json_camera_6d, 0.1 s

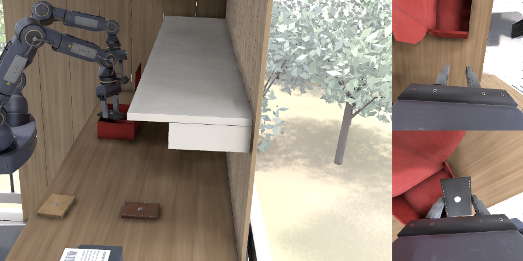R -350 -76 2036, 3 94 34, -42 32 -85, 67. L -375 -253 2318, 5 99 15, -100 5 3, 40. Base. Camera 836, 5 -92 -38
{"right": {"position": [-0.350, -0.076, 2.036], "rotation": [0.908, 0.120, -0.401, -0.418, 0.318, -0.851], "gripper": 0.067}, "left": {"position": [-0.375, -0.253, 2.318], "rotation": [-0.026, 0.148, -0.989, -0.998, 0.046, 0.033], "gripper": 0.040}, "base": [0.000, 0.000, 0.000]}

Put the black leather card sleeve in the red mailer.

{"right": {"position": [-0.346, -0.089, 2.073], "rotation": [0.962, 0.068, -0.264, -0.271, 0.345, -0.899], "gripper": 0.064}, "left": {"position": [-0.375, -0.253, 2.318], "rotation": [-0.026, 0.148, -0.989, -0.998, 0.046, 0.033], "gripper": 0.040}, "base": [0.000, 0.000, 0.000]}
